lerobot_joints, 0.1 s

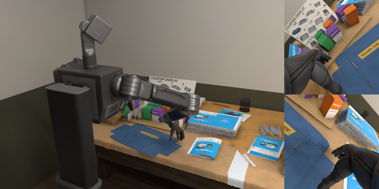R joints 62 45 -102 89 38 -51 81, 508 -227 848, -20 5 -98, 96 -19 -21, 81, tips 13 -10 103, 18 89 104, 3 90 105, -11 90 102, -24 88 86. L joints 91 35 -124 89 61 -41 65, 570 163 953, -17 3 -99, -97 16 17, 81, tips 13 11 103, 18 -89 104, 3 -90 105, -11 -91 102, -24 -88 86. Torso joints 859. Base. Camera -857 -834 1672, 81 49 -33, 51 -86 -3
{"right_j1.pos": 61.8, "right_j2.pos": 45.0, "right_j3.pos": -101.9, "right_j4.pos": 89.5, "right_j5.pos": 38.2, "right_j6.pos": -51.4, "right_j7.pos": 81.4, "right_grip.pos": 100, "right_thumb_x.pos": 12.6, "right_thumb_y.pos": -10.5, "right_thumb_z.pos": 103.3, "right_index_x.pos": 17.7, "right_index_y.pos": 89.1, "right_index_z.pos": 104.2, "right_middle_x.pos": 3.3, "right_middle_y.pos": 89.7, "right_middle_z.pos": 105.3, "right_ring_x.pos": -10.5, "right_ring_y.pos": 90.0, "right_ring_z.pos": 102.2, "right_little_x.pos": -23.6, "right_little_y.pos": 87.9, "right_little_z.pos": 85.7, "left_j1.pos": 90.5, "left_j2.pos": 34.7, "left_j3.pos": -123.6, "left_j4.pos": 89.0, "left_j5.pos": 61.2, "left_j6.pos": -40.6, "left_j7.pos": 64.7, "left_grip.pos": 100, "left_thumb_x.pos": 12.7, "left_thumb_y.pos": 10.5, "left_thumb_z.pos": 103.1, "left_index_x.pos": 17.6, "left_index_y.pos": -89.5, "left_index_z.pos": 104.1, "left_middle_x.pos": 3.3, "left_middle_y.pos": -90.1, "left_middle_z.pos": 105.3, "left_ring_x.pos": -10.6, "left_ring_y.pos": -90.5, "left_ring_z.pos": 101.9, "left_little_x.pos": -23.6, "left_little_y.pos": -87.9, "left_little_z.pos": 85.7, "t1.pos": 858.6, "forward.pos": 0.0, "left.pos": 0.0, "turn_left.pos": 0.0}

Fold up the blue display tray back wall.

{"right_j1.pos": 61.7, "right_j2.pos": 44.9, "right_j3.pos": -101.9, "right_j4.pos": 89.3, "right_j5.pos": 38.2, "right_j6.pos": -51.3, "right_j7.pos": 81.3, "right_grip.pos": 100, "right_thumb_x.pos": 12.5, "right_thumb_y.pos": -10.3, "right_thumb_z.pos": 103.3, "right_index_x.pos": 17.8, "right_index_y.pos": 89.0, "right_index_z.pos": 104.3, "right_middle_x.pos": 3.3, "right_middle_y.pos": 89.6, "right_middle_z.pos": 105.3, "right_ring_x.pos": -10.6, "right_ring_y.pos": 89.9, "right_ring_z.pos": 102.2, "right_little_x.pos": -23.7, "right_little_y.pos": 87.8, "right_little_z.pos": 85.8, "left_j1.pos": 81.7, "left_j2.pos": 31.5, "left_j3.pos": -124.0, "left_j4.pos": 73.9, "left_j5.pos": 66.0, "left_j6.pos": -31.5, "left_j7.pos": 54.3, "left_grip.pos": 100, "left_thumb_x.pos": 12.9, "left_thumb_y.pos": 10.1, "left_thumb_z.pos": 103.2, "left_index_x.pos": 17.5, "left_index_y.pos": -89.0, "left_index_z.pos": 103.9, "left_middle_x.pos": 3.3, "left_middle_y.pos": -89.9, "left_middle_z.pos": 104.5, "left_ring_x.pos": -10.6, "left_ring_y.pos": -90.0, "left_ring_z.pos": 102.5, "left_little_x.pos": -23.6, "left_little_y.pos": -87.9, "left_little_z.pos": 85.9, "t1.pos": 859.9, "forward.pos": 0.0, "left.pos": 0.1, "turn_left.pos": 0.0}
